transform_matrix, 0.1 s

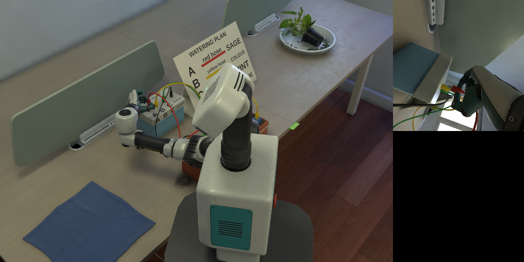R 411 -652 172, -59 -75 -30, 78 -63 5, 4, tips 18 31 106, 19 55 108, 6 45 63, -10 43 56, -22 41 51. Base. Camera -52 689 1296, 15 -72 -68, -98 -20 0
matrix: 0.225 0.778 -0.587 0.411 0.203 -0.627 -0.752 -0.652 -0.953 0.050 -0.299 0.172; gripper: 0.004; thumb: 0.018 0.031 0.106; index: 0.019 0.055 0.108; middle: 0.006 0.045 0.063; ring: -0.010 0.043 0.056; little: -0.022 0.041 0.051
base: 0.000 0.000 0.000

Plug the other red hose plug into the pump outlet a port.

matrix: 0.225 0.779 -0.585 0.411 0.205 -0.625 -0.753 -0.652 -0.953 0.049 -0.300 0.168; gripper: 0.000; thumb: 0.017 0.033 0.105; index: 0.020 0.049 0.105; middle: 0.007 0.045 0.063; ring: -0.010 0.043 0.055; little: -0.021 0.041 0.051
